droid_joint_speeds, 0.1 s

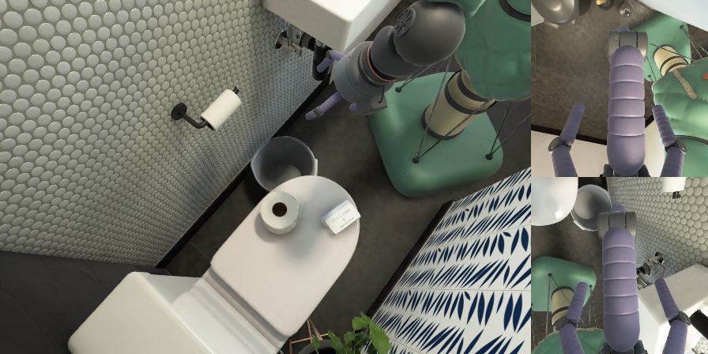R joints 57 -7 30 100 -54 45 6, 181 -641 917, -28 -33 -90, -36 -83 42, 102. L joints -8 3 17 109 -24 56 23, 430 180 993, 0 0 -100, 0 -100 0, 102. Torso joints 161. Camera 493 -793 1460, -32 0 -95, 21 98 -7

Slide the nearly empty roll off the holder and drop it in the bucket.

[0.26, 0.47, 0.14, -0.54, -0.49, 0.13, 0.69, 0.00, 0.00, 0.00, 0.00, 0.00, 0.00, 0.00, 0.00, 0.00, 0.000]
